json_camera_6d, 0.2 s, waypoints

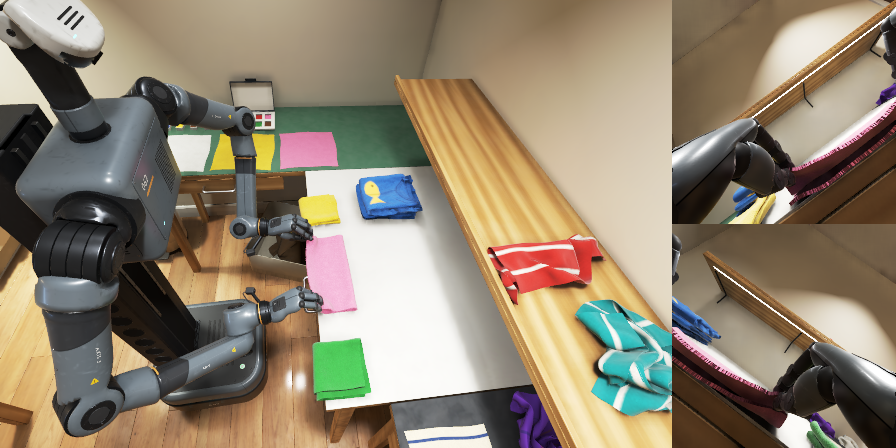R -58 224 947, 76 23 60, 60 -61 -52, 0, tips 16 37 125, 24 52 125, 6 53 127, -13 47 121. L -93 44 1095, 79 38 48, -61 51 60, 0, tips 17 -37 124, 24 -51 125, 6 -50 126, -13 -48 121. Base. Camera 1721, 5 -64 -77
{"right": {"position": [-0.058, 0.224, 0.947], "rotation": [-0.245, -0.756, 0.606, 0.596, -0.611, -0.521], "gripper": 0.000, "thumb": [0.016, 0.037, 0.125], "index": [0.024, 0.052, 0.125], "middle": [0.006, 0.053, 0.127], "ring": [-0.013, 0.047, 0.121]}, "left": {"position": [-0.093, 0.044, 1.095], "rotation": [0.016, 0.769, -0.639, -0.610, 0.514, 0.603], "gripper": 0.000, "thumb": [0.017, -0.037, 0.124], "index": [0.024, -0.051, 0.125], "middle": [0.006, -0.050, 0.126], "ring": [-0.013, -0.048, 0.121]}, "base": [0.000, 0.000, 0.000]}

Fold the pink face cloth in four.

{"right": {"position": [-0.032, 0.207, 0.926], "rotation": [-0.254, -0.750, 0.611, 0.661, -0.595, -0.456], "gripper": 0.000, "thumb": [0.023, 0.081, 0.101], "index": [0.022, 0.028, 0.113], "middle": [0.006, 0.036, 0.118], "ring": [-0.013, 0.048, 0.121]}, "left": {"position": [-0.068, 0.028, 1.074], "rotation": [0.016, 0.766, -0.642, -0.679, 0.480, 0.555], "gripper": 0.000, "thumb": [0.023, -0.078, 0.102], "index": [0.022, -0.026, 0.112], "middle": [0.006, -0.035, 0.117], "ring": [-0.013, -0.048, 0.121]}, "base": [0.000, 0.000, 0.000]}
